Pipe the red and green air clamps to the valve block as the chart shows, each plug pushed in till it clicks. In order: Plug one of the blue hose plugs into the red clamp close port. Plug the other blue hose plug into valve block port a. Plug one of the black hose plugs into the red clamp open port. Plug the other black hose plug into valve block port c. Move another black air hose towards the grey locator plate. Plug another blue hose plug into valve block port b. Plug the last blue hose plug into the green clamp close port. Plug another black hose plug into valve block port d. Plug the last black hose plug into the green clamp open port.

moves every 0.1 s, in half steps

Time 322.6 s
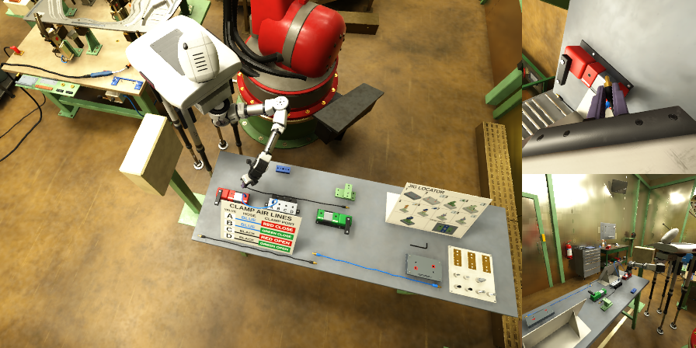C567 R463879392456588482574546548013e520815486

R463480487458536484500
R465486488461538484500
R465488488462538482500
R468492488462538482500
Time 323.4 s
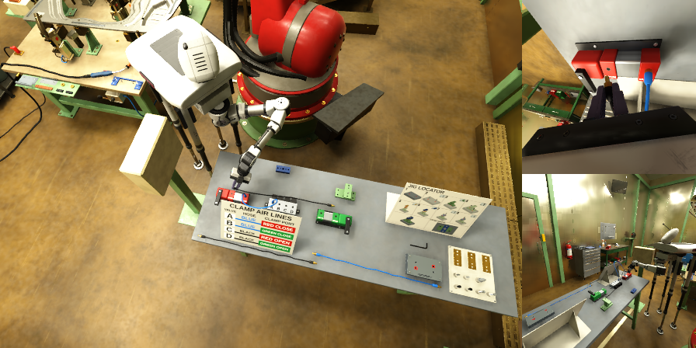C567 R451876387460582458591532475013e521820489

R480504490464542486500
R484508493464542486500e504542509
R485510494466542487500e504542512
R487510495469538489500
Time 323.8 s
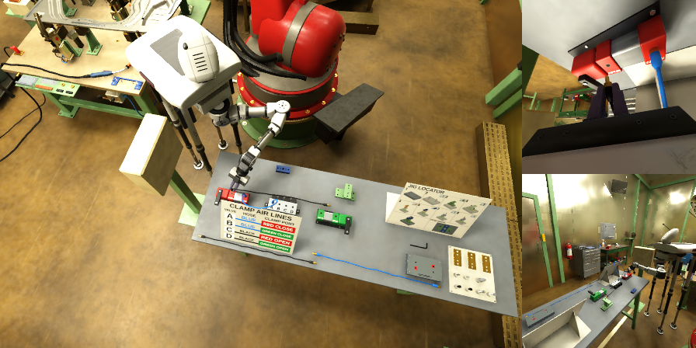C567 R447877386454574452581513443013e522830490

R490512494471534490500
R494518499479526492500
R497522501487516495500
R498516499495508497500
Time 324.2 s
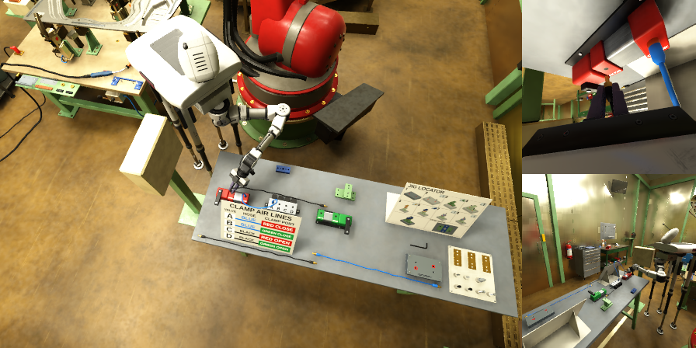C567 R446881385450570450571500430013e522838492

R498510499
R500504500
hold
hold
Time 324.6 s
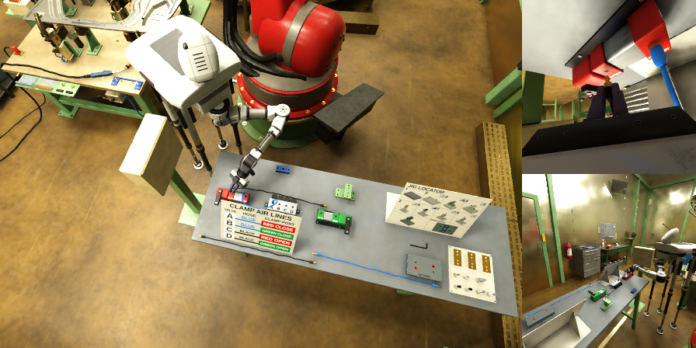C567 R446882385450571450571500429013e522839492

hold
hold
hold
R501506498
R501512498
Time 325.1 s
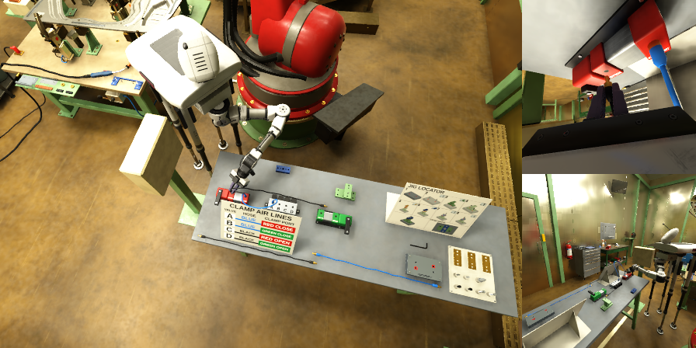C567 R446882385450571450571500429013e522839492

R500516500
R500516500
R500518500
R500520500e499502497
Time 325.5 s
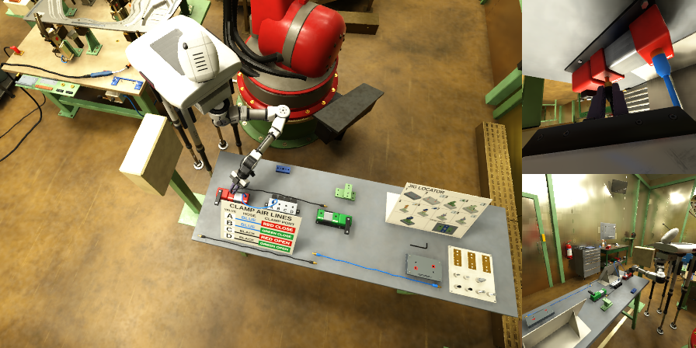C567 R446885385450570450571500429013e522842492

R502524501
R500528500501500498500
R500530500
R500532500
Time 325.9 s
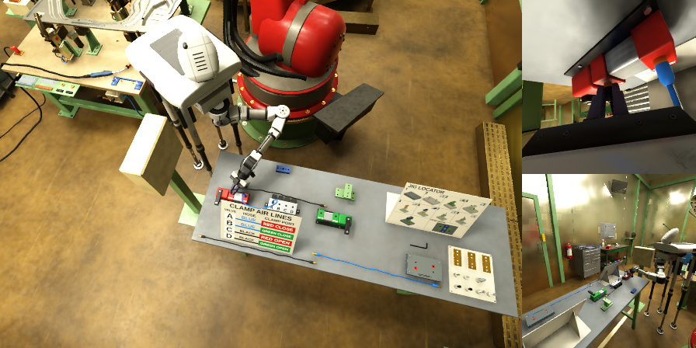C567 R446888385449569449571499429013e522843492

R502526501
hold
hold
R500516500
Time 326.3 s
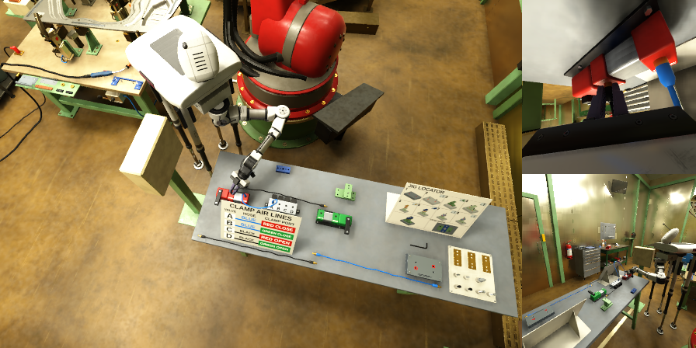C567 R446888385449568448571499429013e521844493

R500508500
R500502500
R500498500
hold
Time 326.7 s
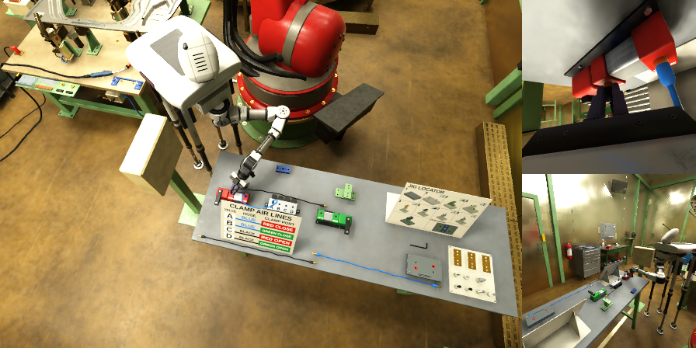C567 R446888385450570450571500429013e522843492

R502498501
hold
hold
hold
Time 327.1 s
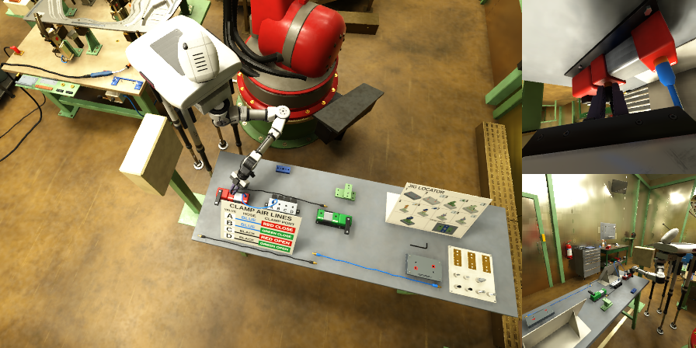C567 R446888385450571450571500429013e522842492

hold
R502498501500500500513
hold
hold
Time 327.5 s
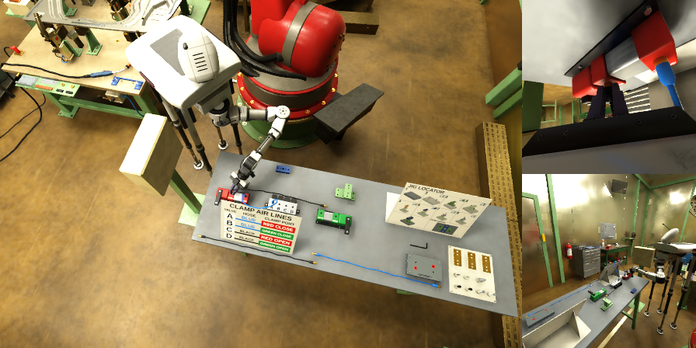C567 R446888385450570450571500429013e522842492

hold
hold
hold
R502498501
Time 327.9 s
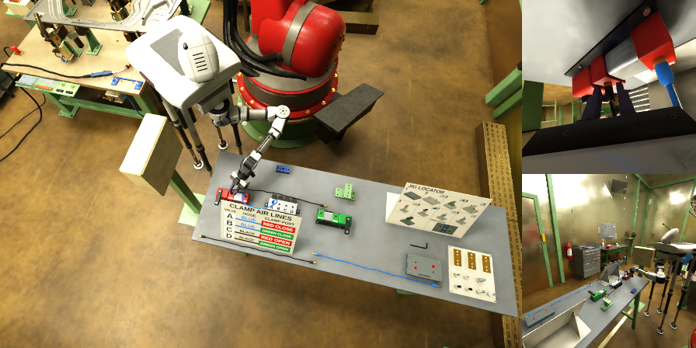C567 R446888385450571450571500429026e522842492

R508488507
R520478517501502498500
R546466528502504489500e497468540
R571460533503508479504e497450547
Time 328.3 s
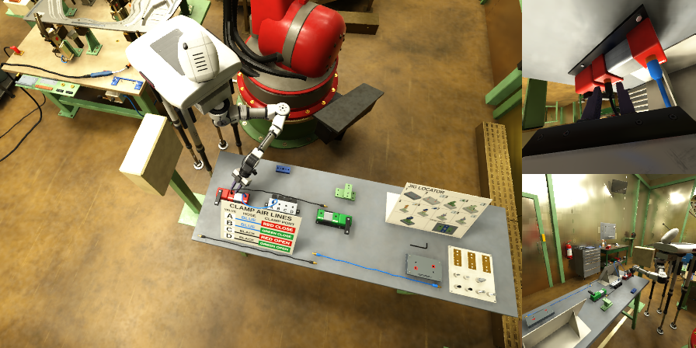C567 R451883388451572451570498428026e521839497

R595466528506512466500e496440537
R612478520509516461500e494440518
R620486509511520458500e495436501
R623490501512520456500
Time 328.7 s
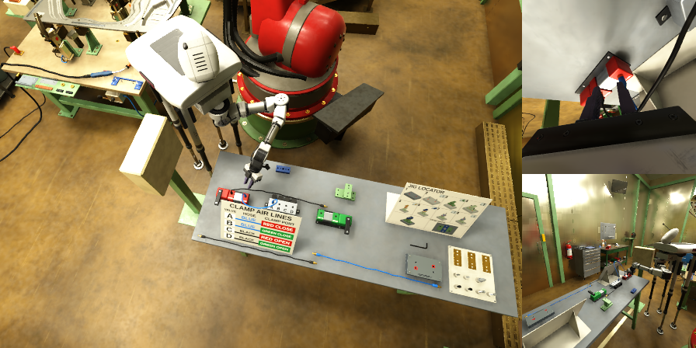C567 R473878393467585460560486421030e520827502

R624492495512520456500
R624496490514518457500e496448472
R625500486514518457500e496452467
R625500481512518456500e495458465
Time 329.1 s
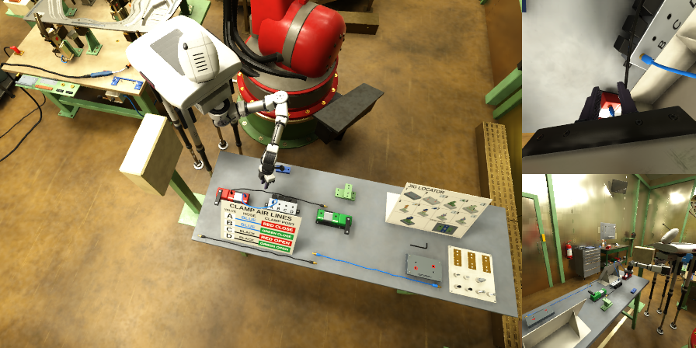C567 R498877391490595471543478412030e519817497

R624502479512520456500e496468460
R624504476511520458500e495472457
R623506473511520458500e496480456
R624508471511520458500e496484456
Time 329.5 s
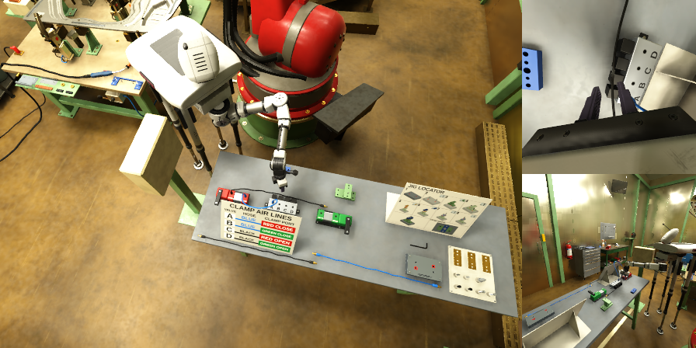C567 R520877388512597478525476406030e519812489

R622510468509520457500e497490454
R621510465509520457500e498498452
R620512462511522458500e497504450
R619514461512524456500e497508447
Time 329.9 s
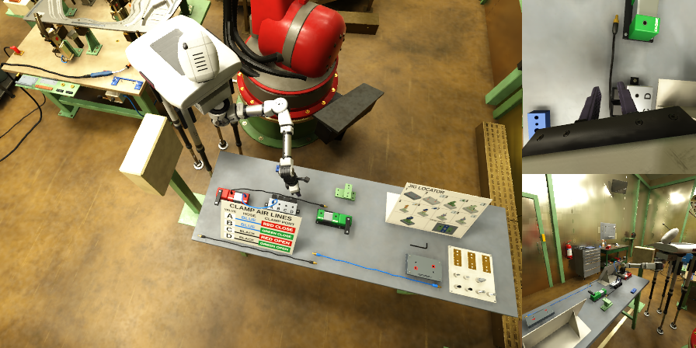C567 R548879380540590483502480402030e518811479

R616518457512526456500e497516447
R612522457512526456500e498526448
R602528458514524462500e497532450
R584534464512520468500e496532451
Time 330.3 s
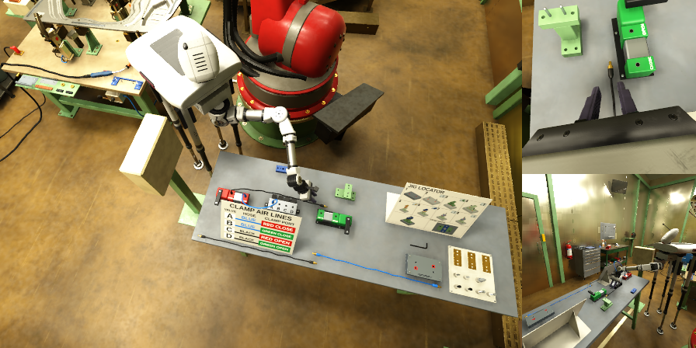C567 R571883372561577482481493402030e518816469

R558536474509514477500
R535536484505508487500
R517524491501504494500
R505512496499502497500
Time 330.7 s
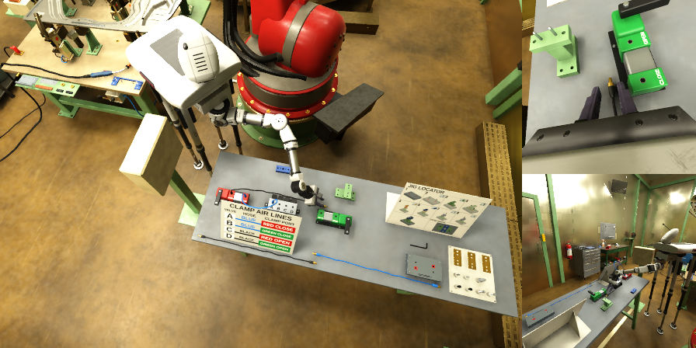C567 R580890369567572482474500403030e517821463

R501504498
R500502500
hold
hold
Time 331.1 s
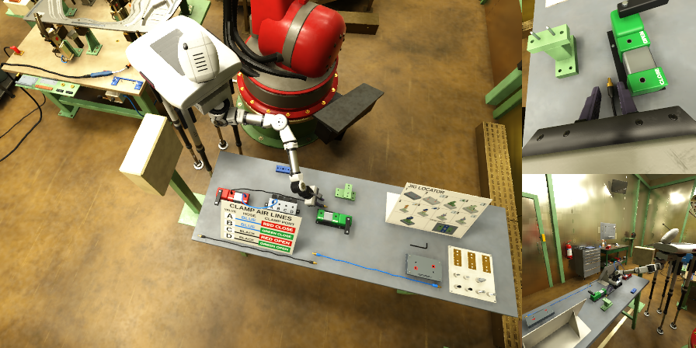C567 R580890369568571481473500404030e517822463

R505516503500504500500
R511534504500506500500
R516546505
R514544499501504498500
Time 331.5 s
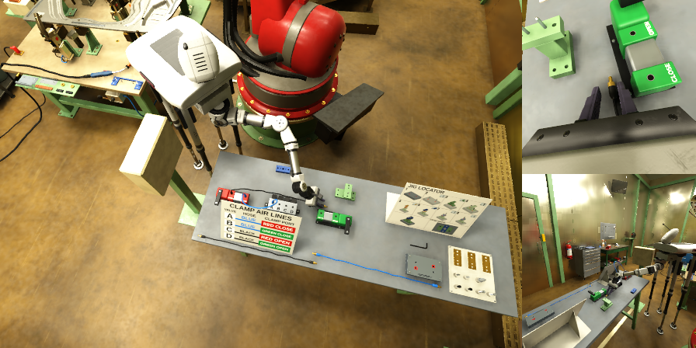C567 R583897369567571480471500404030e518825463

R509534496
R507522497
R503510499
hold
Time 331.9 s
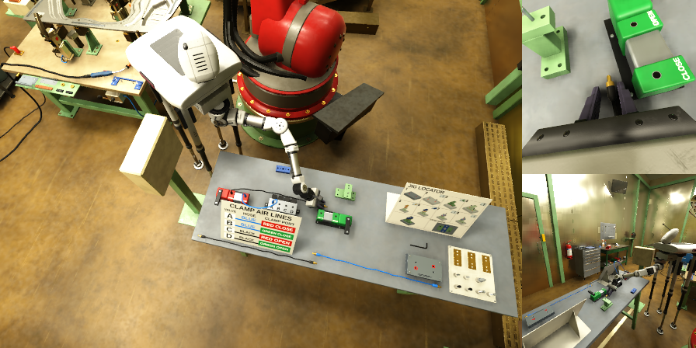C567 R584901369567571479470501405030e518829462

hold
R500500500500500500470
hold
hold
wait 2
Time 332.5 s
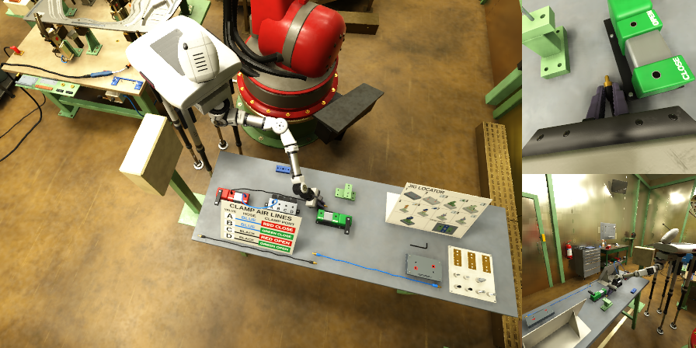C567 R583901369567571479470501405014e518829462

hold
hold
hold
hold
R500486500
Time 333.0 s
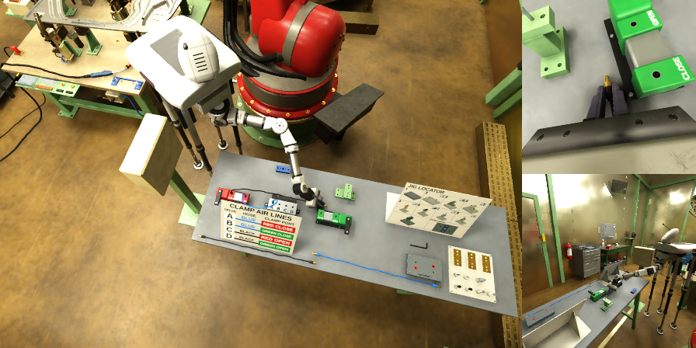C567 R583901369567571479470501405014e518829462

R502472501499498502500e499480502
R503458502496488514500e496474495
R505456503495478527500
R506462501492472537500
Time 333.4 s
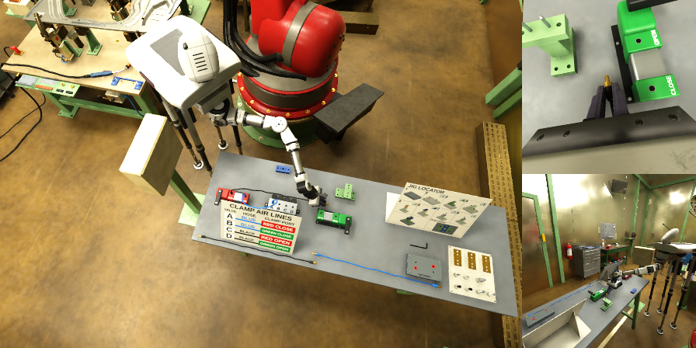C567 R584893369560578484480495402014e518825461

R505474503490470541500
R505480503486470543500
R505480503483470544500
R503484502480472542500
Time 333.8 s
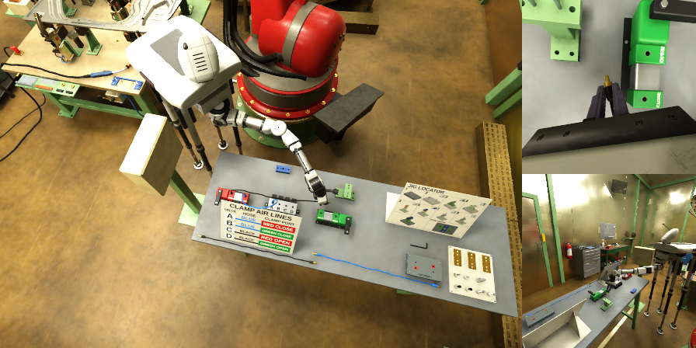C567 R585888370536592485506482402014e516828456

R503486502478472541500
R505486503475472538500
R505484503470474538500
R502484504467476536500
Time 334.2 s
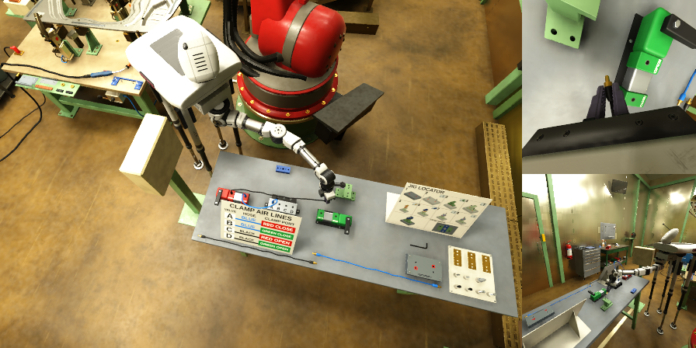C567 R586886371517595474528470409014e515832452

R501484503466476533500
R501484503463476531500
R495482501459478529500e525518568
R471466501460484528500e529514592
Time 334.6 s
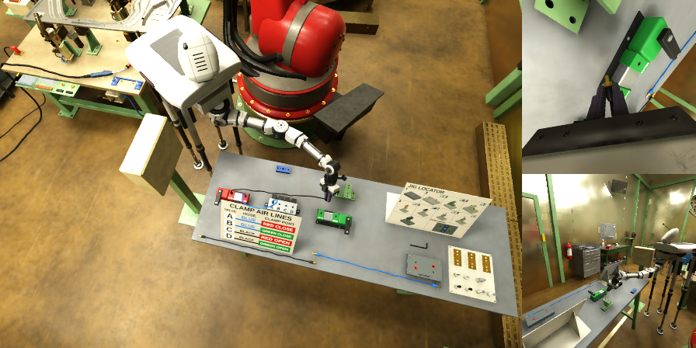C567 R585882371501585448553455428014e518836461

R442448500466490529500
R415442498479490532500
R400450496488488535500
R390462493494482538500e506498564
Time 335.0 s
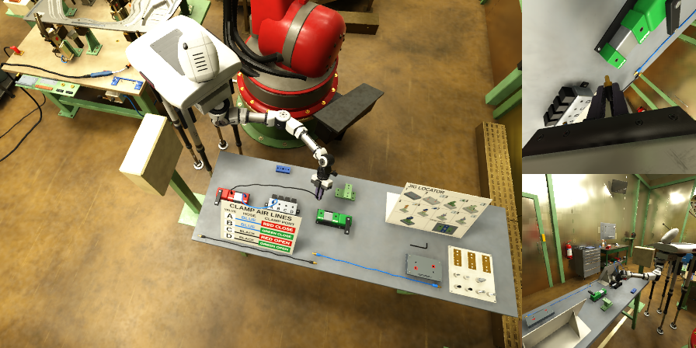C567 R568871371488575435569459440014e522837479

R386474492497478540500e504500556
R382486490502476540500e500502551
R384498487503476539500e500500539
R387514486505476535500e498502534
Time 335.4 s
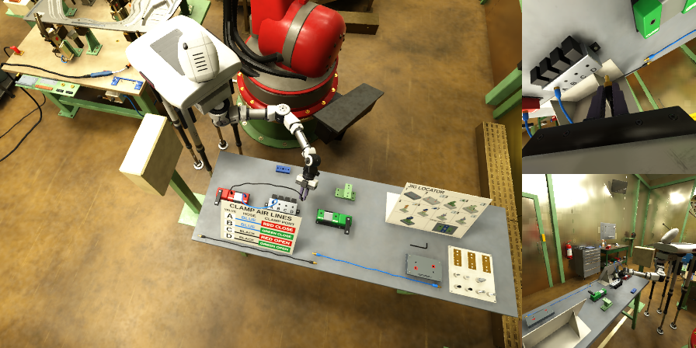C567 R548868369481571432585477452014e522837490

R393526488508478533500e499500521
R408544490509484528500e499508509
R431554491508490521500e500512500
R459554494506494510500
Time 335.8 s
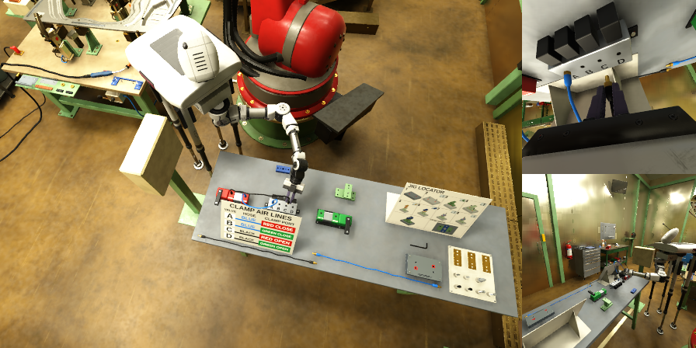C567 R528878366475570433593499463014e522838493

R482548499504498505500
R496526500
R499512502
R500504500
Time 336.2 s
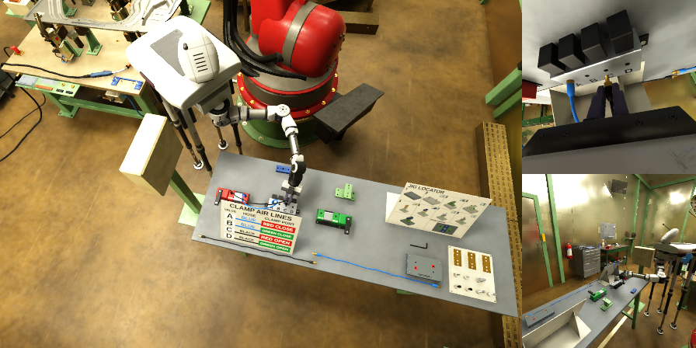C567 R527883366474571434593500464014e522841493

hold
hold
hold
hold
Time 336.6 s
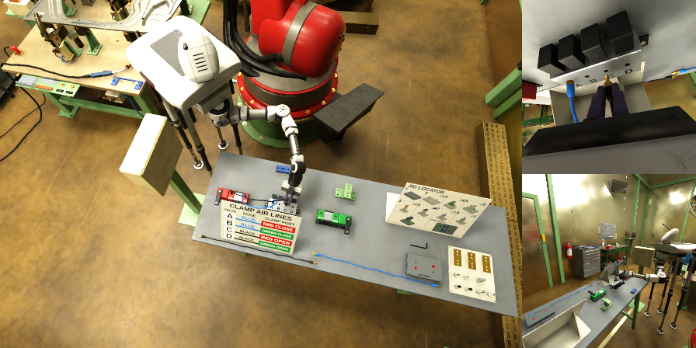C567 R527883366474571434593500464014e522841493

hold
hold
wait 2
R502504501
R501510503
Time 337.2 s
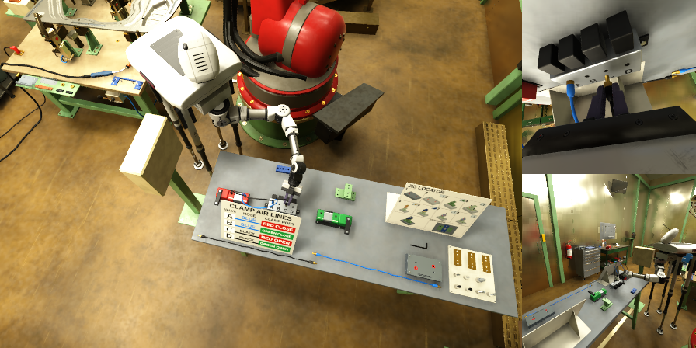C567 R527883366474571434593500464014e522842493

R501516503
R500518500
R500520500
R500520500
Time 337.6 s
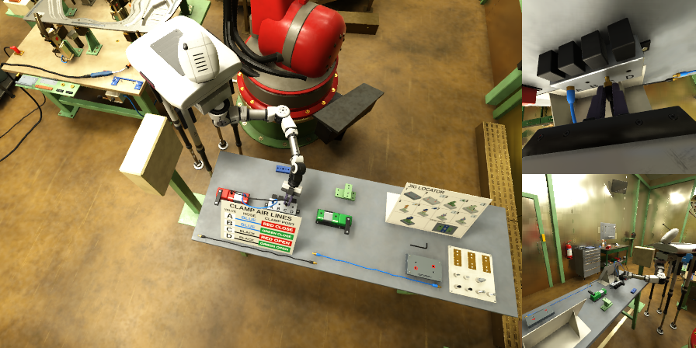C567 R527886366474570434593500464014e521844493

R500524500
R500530500
R500530500e499504497
R500534500
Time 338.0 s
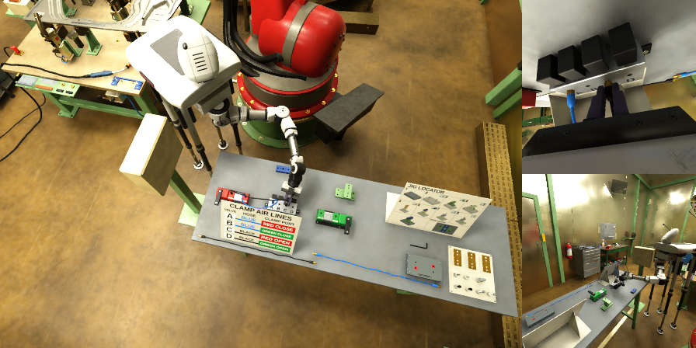C567 R527888366474569433593500464014e521846493

R500532500
hold
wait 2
R500516500
R500508500
